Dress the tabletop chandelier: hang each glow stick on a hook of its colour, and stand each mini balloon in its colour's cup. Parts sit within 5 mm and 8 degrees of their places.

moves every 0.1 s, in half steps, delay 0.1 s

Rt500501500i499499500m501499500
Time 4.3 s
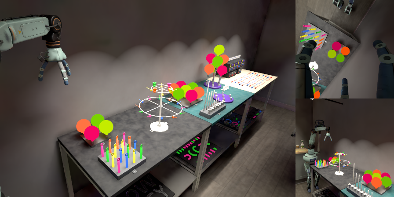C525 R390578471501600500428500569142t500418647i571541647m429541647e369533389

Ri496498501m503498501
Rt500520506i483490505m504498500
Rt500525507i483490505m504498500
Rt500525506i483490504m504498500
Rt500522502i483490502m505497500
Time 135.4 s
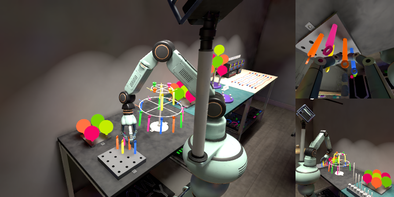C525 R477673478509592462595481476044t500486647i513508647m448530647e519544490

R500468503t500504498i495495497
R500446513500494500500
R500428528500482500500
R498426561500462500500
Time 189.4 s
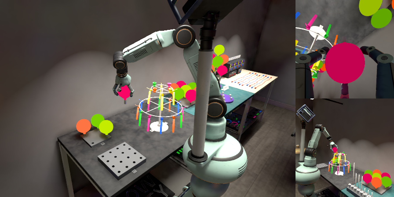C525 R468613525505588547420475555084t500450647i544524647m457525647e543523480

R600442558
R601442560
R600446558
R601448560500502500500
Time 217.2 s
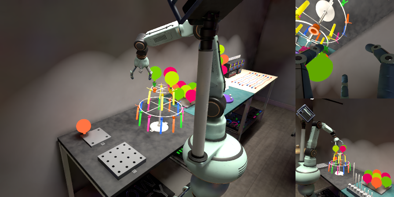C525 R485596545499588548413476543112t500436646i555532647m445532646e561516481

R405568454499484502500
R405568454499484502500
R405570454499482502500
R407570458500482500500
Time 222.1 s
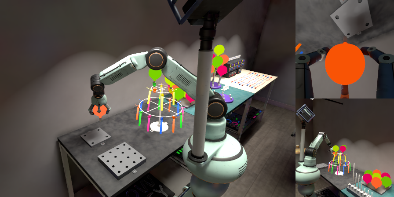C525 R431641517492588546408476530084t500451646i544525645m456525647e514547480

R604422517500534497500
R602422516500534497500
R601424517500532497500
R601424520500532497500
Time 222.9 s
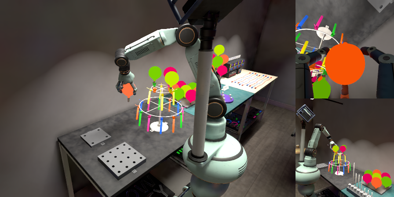C525 R475609525512588546429476566084t500451646i544525645m456525647e544523480

R602426528500528497500
R602428531500524497500
R597432537500520497500
R590442542498514499500
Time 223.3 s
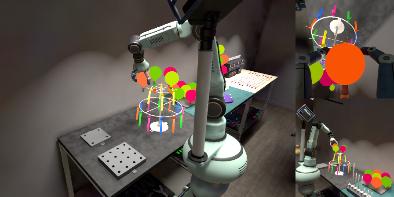C525 R498593531521588542443476579084t500451646i544525645m456525647e562516478

R571468539500508500500
R551494533501506498500
R526514522
R508522512
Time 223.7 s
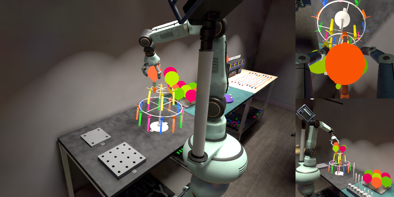C525 R512588538524588540448476582084t500451646i544525645m456525647e573513476

R502516504
hold
hold
hold
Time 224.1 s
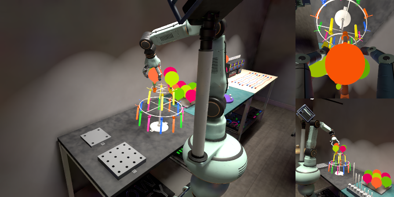C525 R513590539524588541448476582084t500451646i544525645m456525647e572513476

R500502503
R502504504
R503504505
R503506505501500498500
R502506504
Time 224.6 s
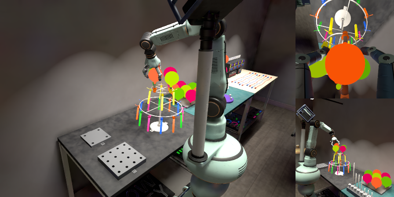C525 R513591540524588541448476582084t500451646i544525645m456525647e572513476

R502506504
R502506501
R502508501
R500512500
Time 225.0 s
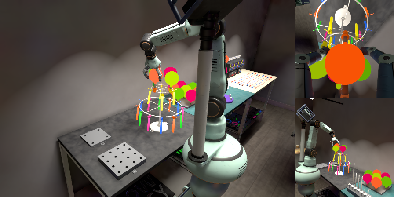C525 R514592541525588541448476582084t500451646i544525645m456525647e572513476

R500514500
R500514500
R500510500
R500506500
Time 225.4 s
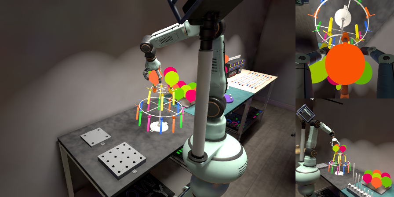C525 R514596541525588541448476582084t500451646i544525645m456525647e571514477

hold
hold
hold
Rt500484500i513508500m488507500
Rt500478497i516509498m484510498
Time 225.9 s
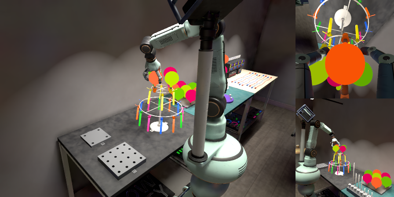C525 R514596541525588541448476582087t500449646i545526646m455526647e571514477

Rt500476496i516510498m484510498
Rt500491499i508505499m492505499
Rt500503502i500500501m501499500
Rt500508503i496498502m504497501
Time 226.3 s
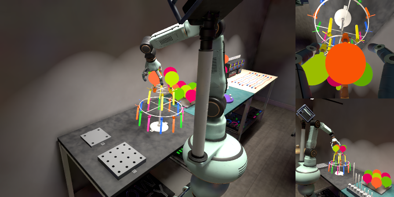C525 R514596541525588541448476582122t500430644i559534645m441534646e571514477

Rt500507502i496497502
hold
hold
hold
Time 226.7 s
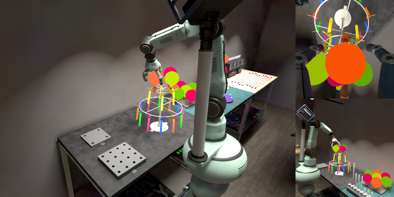C525 R514596541525588541448476582112t500436646i556532646m444532646e571514477

R498488496
R495476490
R490460484
R488446480
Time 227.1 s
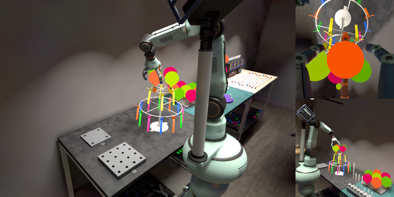C525 R512591539525588541448476582112t500436646i555532647m445532646e572513476

R492440469
R498440453
R509452434
R519466419
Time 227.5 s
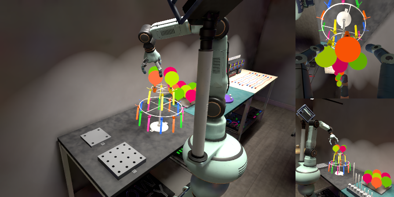C525 R512578528525588541448476582112t500436646i555532647m445532646e578512473

R522474419
R521478426
R514484446
R507492470
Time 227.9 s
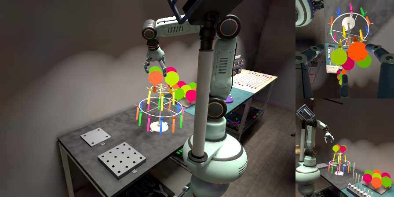C525 R516574514524588542448476582112t500436646i555532647m444532646e585512471

R503498487
R501500496
hold
hold
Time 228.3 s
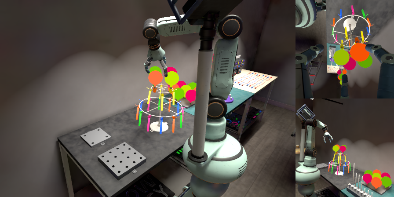C525 R517573511525588541448476582112t500436646i555532647m444532646e586512471

hold
hold
hold
hold
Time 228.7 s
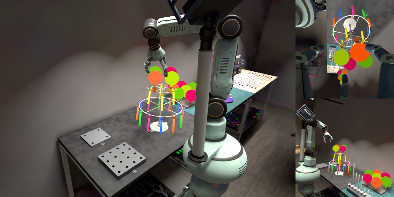C525 R517573511525588541448476582112t500436646i555532647m444532646e586512471

hold
hold
hold
hold
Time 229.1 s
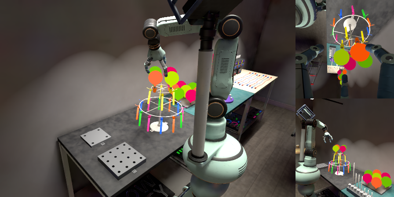C525 R517573511525588541448476582112t500436646i555532647m445532646e586512471

done
